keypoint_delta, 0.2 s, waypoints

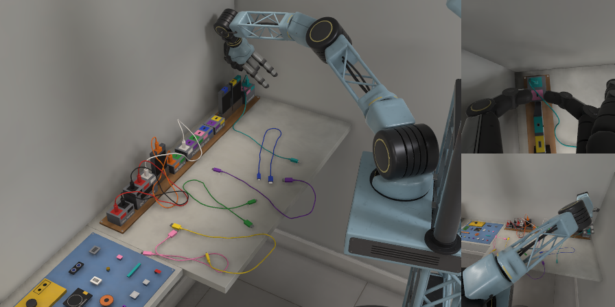R 36 1325 2250, 23 91 34, 79 3 -62, 19, tips 0 -22 158, 30 125 157, 0 21 160, -30 125 157. Base. Camera 2290, -1 61 79, 100 2 0

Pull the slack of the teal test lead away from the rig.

R501505499498501497493500505t500500500i500500500m500498500r500500500 B500500500
